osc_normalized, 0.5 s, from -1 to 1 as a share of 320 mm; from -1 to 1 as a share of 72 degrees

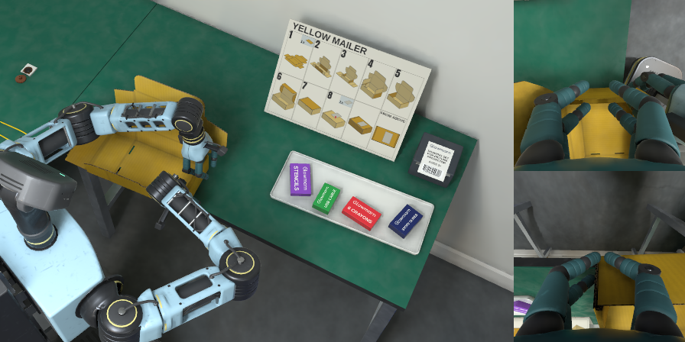R 428 25 28, 30 11 -95, -37 93 0, 4, tips 19 -5 129, 19 14 129, -19 26 130, -19 -13 129. L 520 44 110, 6 -16 -99, -93 -36 0, 26, tips 19 21 131, 19 -22 131, -19 -21 131, -19 21 131. Base. Camera -66 -714 1692, 37 35 -86, 74 -68 4

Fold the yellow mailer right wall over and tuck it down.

[0.000, 0.000, 0.000, 0.000, 0.000, 0.000, 1.00, 0.000, 0.036, -0.016, 0.000, -0.057, -0.022, 0.000, -0.057, -0.015, 0.000, 0.052, -0.022, 0.000, 0.000, 0.000, 0.000, 0.000, 0.000, 0.52, 0.000, 0.000, 0.000, 0.000, 0.000, 0.000, 0.000, 0.000, 0.000, 0.000, 0.000, 0.000, 0.000, 0.000, 0.000]
